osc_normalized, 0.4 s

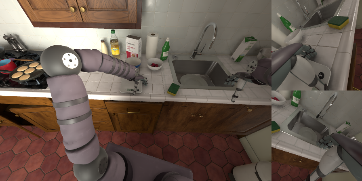R 579 -365 188, 0 0 -100, 100 0 0, 114, tips 15 -24 137, 21 109 141, 4 109 141, -13 110 136, -28 111 118. L 604 156 14, -2 -11 -99, -88 48 -3, 114, tips 19 26 137, 21 -109 141, 4 -109 140, -13 -110 136, -28 -111 118. Camera 47 22 643, 63 19 -75, 29 -96 0

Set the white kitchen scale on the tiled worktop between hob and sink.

[0.002, -0.001, -0.001, 0.000, 0.000, 0.000, -1.00, 0.000, 0.000, 0.000, 0.000, 0.000, 0.000, 0.000, 0.000, 0.000, 0.000, 0.000, 0.000, 0.000, 0.000, 0.000, -0.028, 0.389, 0.000, 0.000, 0.000, 0.000, -1.00, -0.019, -0.006, 0.000, 0.000, 0.000, 0.000, 0.000, 0.000, 0.000, 0.000, 0.000, 0.000, 0.000, 0.000, 0.000]
